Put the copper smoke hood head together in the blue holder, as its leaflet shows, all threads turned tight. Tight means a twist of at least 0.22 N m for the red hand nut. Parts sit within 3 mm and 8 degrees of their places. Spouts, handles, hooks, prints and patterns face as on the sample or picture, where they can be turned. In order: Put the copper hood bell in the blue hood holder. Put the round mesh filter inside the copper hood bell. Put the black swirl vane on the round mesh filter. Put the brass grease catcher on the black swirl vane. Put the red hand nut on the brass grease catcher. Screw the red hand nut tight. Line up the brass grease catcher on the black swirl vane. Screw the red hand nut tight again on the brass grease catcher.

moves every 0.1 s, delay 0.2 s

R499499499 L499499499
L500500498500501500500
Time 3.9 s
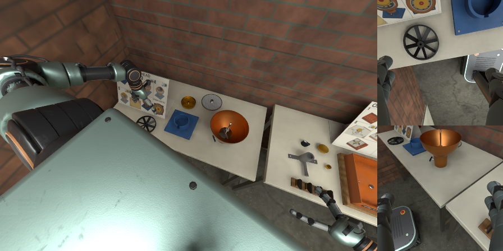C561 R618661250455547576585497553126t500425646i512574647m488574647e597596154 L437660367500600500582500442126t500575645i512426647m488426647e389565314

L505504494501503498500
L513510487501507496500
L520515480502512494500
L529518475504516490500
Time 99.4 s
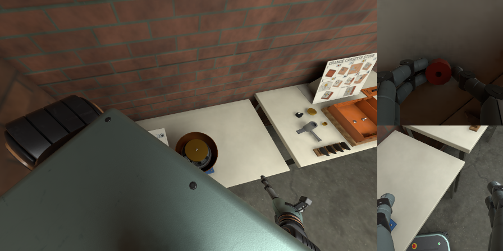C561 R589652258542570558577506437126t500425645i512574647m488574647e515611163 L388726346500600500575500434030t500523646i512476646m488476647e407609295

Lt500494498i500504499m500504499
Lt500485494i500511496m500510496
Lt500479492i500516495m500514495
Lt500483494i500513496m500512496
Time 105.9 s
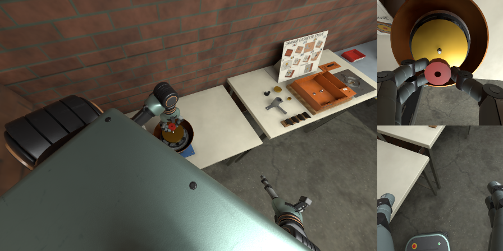C561 R589652258542570558577506437126t500425645i512574647m488574647e515611163 L478656331500600500591500541025t500520645i512477646m488479646e421622283

hold
hold
hold
hold
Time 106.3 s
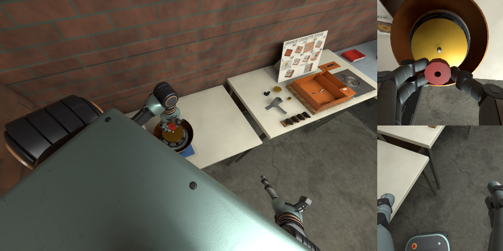C561 R589652258541570558577506437126t500425645i512574647m488574647e514611164 L478656332500600500591500541025t500520645i512477646m488479646e420622283

Li500519493
hold
hold
hold
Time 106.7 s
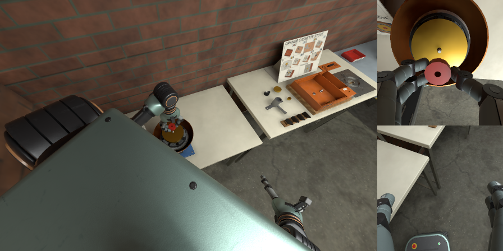C561 R589652258542570558577506437126t500425645i512574647m488574647e514611164 L478656332500600500591500541025t500520645i512477646m488479646e420622283

hold
L500504500500499500500
L500509502500497500500
L499514503500495500500
L498518504500494500500
L498520504500494500500
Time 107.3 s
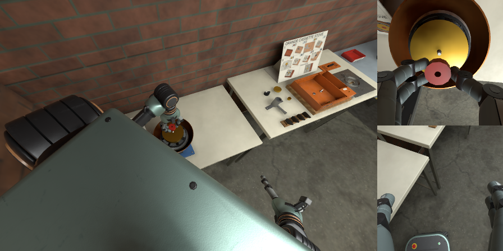C561 R589652258542570558577506437126t500425645i512574647m488574647e514611164 L478659332500600500590500543025t500520645i512477646m488479646e421622282

L499518504500495500500
L499513502
L500508501501499500500
L500505499
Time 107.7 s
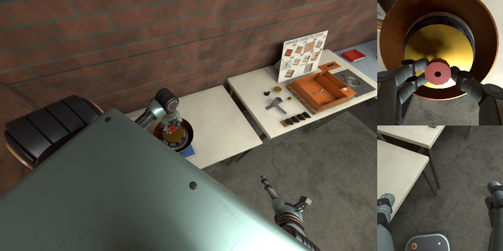C561 R589652258542570558577506437126t500425645i512574647m488574647e514611164 L477667334500600499586501550025t500520645i512477646m488479646e422623280

L500503499
hold
L500502499
hold
